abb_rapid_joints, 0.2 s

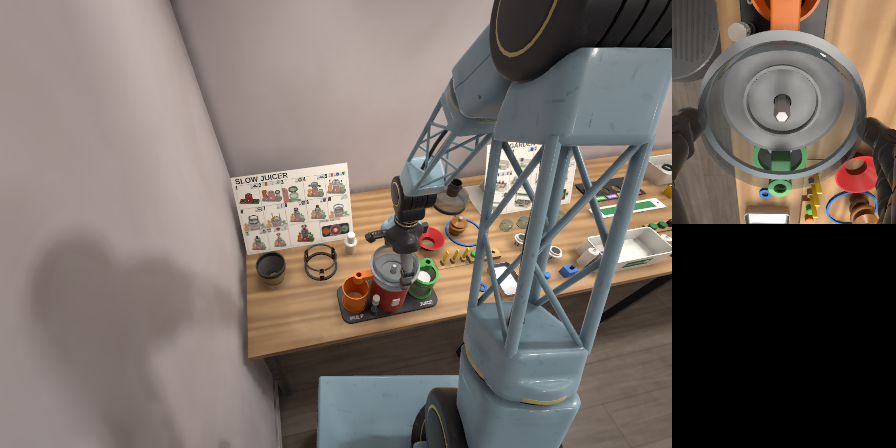R joints 1 24 5 133 -6 22 -1, 522 24 227, 1 -1 -100, 98 18 1, 127, tips 0 -77 176, 30 103 174, 0 73 179, -30 95 176. Torso joints 597. Base. Camera 18 203 985, 65 -1 -76, -1 -100 0
MoveAbsJ [0.9,24.4,4.6,133.2,-6.4,22.1,-1.2], vmax, fine, tool0;
g_MoveTo 126.9;
Set_thumb [0.0,-77.3,176.4];
Set_index [30.3,102.8,173.6];
Set_middle [0.0,72.9,178.6];
Set_ring [-30.3,95.0,176.3];
Set_torso [597.2];
Set_base [0.0,0.0,0.0];

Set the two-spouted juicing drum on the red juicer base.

MoveAbsJ [0.7,24.4,4.4,133.4,-6.3,22.0,-0.8], vmax, fine, tool0;
g_MoveTo 112.8;
Set_thumb [0.0,-69.8,177.4];
Set_index [30.3,104.7,172.5];
Set_middle [0.0,61.9,180.1];
Set_ring [-30.3,95.8,175.8];
Set_base [0.2,0.0,0.0];
